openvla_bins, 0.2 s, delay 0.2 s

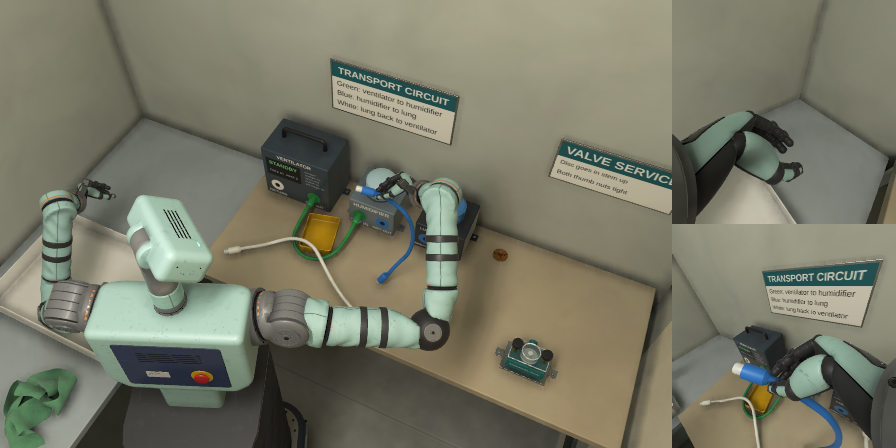R 111 -76 1537, -76 32 57, 21 -71 68, 6, tips 13 28 105, 20 45 105, 5 49 107. L -628 -86 1741, 65 6 76, 65 47 -60, 23, tips 13 -21 104, 20 -57 106, 5 -57 105. Base. Camera 1569, -3 -60 -80

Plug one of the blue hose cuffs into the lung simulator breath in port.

100 114 117 126 124 131 0 128 128 128 128 128 128 128 128 128 128 128 128 128 128 128 73 128 128 128 128 128 128 128 128 128 128 128 128
